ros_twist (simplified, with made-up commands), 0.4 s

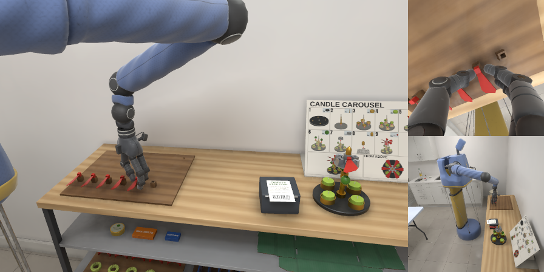R 620 -16 48, 1 0 -100, -27 -96 0, 30, tips 0 -12 177, 15 26 178, -15 54 178. Base. Camera -92 -703 638, 80 43 -41, 45 -89 -5

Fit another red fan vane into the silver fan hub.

twist: {linear: {x: 0.000, y: 0.000, z: 0.000}, angular: {x: 0.00, y: 0.00, z: 0.00}}
gripper: {position: 0.026}
thumb: {thumb_x: 0.000, thumb_y: 0.000, thumb_z: 0.000}
index: {index_x: 0.000, index_y: -0.016, index_z: -0.003}
middle: {middle_x: 0.000, middle_y: 0.000, middle_z: 0.000}
cmd_vel: {linear: {x: 0.000, y: 0.000}, angular: {z: 0.000}}
